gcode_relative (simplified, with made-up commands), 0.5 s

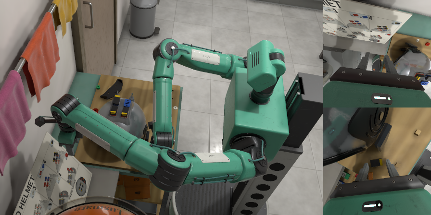R 446 123 56, 23 -28 -93, -76 -65 1, 53. L 704 317 312, 0 0 -100, 4 -100 0, 45. Base. Camera 388 966 1350, 3 -66 -75, -98 -15 10

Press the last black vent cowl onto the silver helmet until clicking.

T1 G91 G1 X5.1 Y-3.8 Z-18.0 A0.0 B0.0 C0.2 S52.6
